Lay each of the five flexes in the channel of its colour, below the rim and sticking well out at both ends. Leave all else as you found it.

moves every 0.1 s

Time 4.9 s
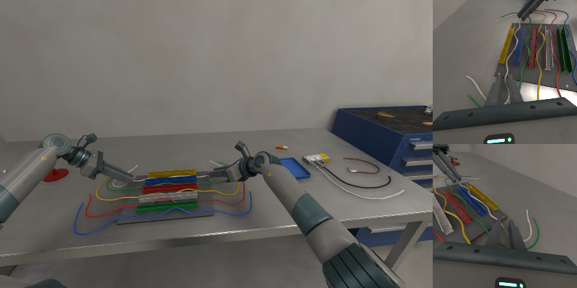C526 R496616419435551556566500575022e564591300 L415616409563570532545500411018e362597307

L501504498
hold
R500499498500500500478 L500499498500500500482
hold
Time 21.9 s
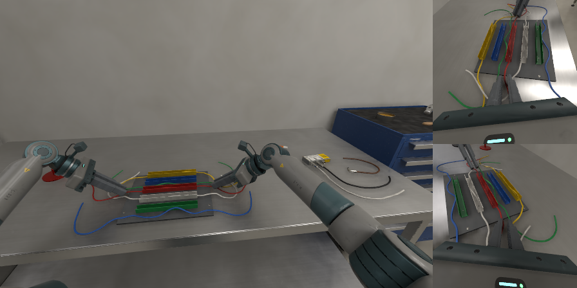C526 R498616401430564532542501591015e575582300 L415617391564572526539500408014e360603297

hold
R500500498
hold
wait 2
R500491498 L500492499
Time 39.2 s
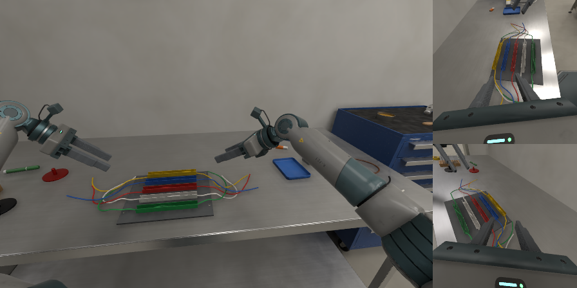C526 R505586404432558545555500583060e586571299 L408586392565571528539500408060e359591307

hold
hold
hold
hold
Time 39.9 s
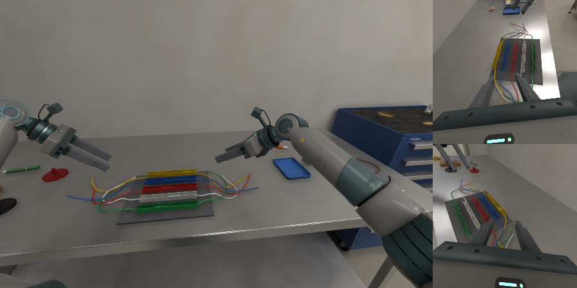C526 R505586404432558545555500583060e586571299 L408586392565571527539500408060e359590307

done
